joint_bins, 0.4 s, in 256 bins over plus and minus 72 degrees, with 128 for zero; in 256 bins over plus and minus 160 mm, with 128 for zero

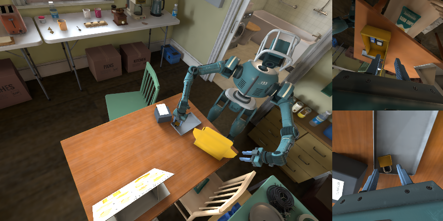R joints 79 42 -99 68 89 -70 24, 553 -315 54, 1 1 -100, -4 100 1, 51. L joints 71 29 -50 50 93 -95 -69, 599 194 215, -6 -59 -81, 100 2 -9, 40. Torso joints 395. Base. Camera 1362 -53 1147, -59 -28 -76, -58 80 16

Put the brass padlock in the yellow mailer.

123 126 128 123 127 132 128 117 128 128 128 128 128 128 128 93 128 128 128 128
